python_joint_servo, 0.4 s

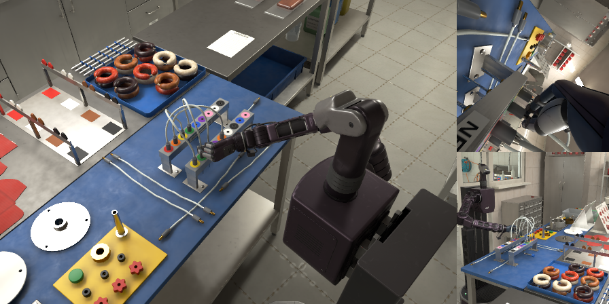R joints 58 51 -85 102 31 6 -48, 552 -56 138, 92 32 -21, -32 95 0, 0, tips 12 31 105, 21 43 106, 3 39 105, -9 35 48, -18 35 43. Torso joints 748. Base. Camera -148 502 1077, 49 -48 -73, -70 -72 0
arm.servo_j([1.012, 0.891, -1.479, 1.772, 0.534, 0.113, -0.830])
arm.gripper.move(0.000)
arm.move_thumb(0.012, 0.031, 0.105)
arm.move_index(0.021, 0.043, 0.106)
arm.move_middle(0.003, 0.039, 0.105)
arm.move_ring(-0.009, 0.035, 0.048)
arm.move_little(-0.018, 0.035, 0.043)
torso.move(0.748)
base.move(0.000, 0.000, 0.000)

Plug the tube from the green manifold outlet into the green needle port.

arm.servo_j([1.012, 0.883, -1.504, 1.740, 0.533, 0.123, -0.823])
arm.move_thumb(0.015, 0.053, 0.096)
arm.move_index(0.017, 0.031, 0.101)
arm.move_middle(0.004, 0.032, 0.101)
arm.move_ring(-0.009, 0.035, 0.047)
torso.move(0.747)
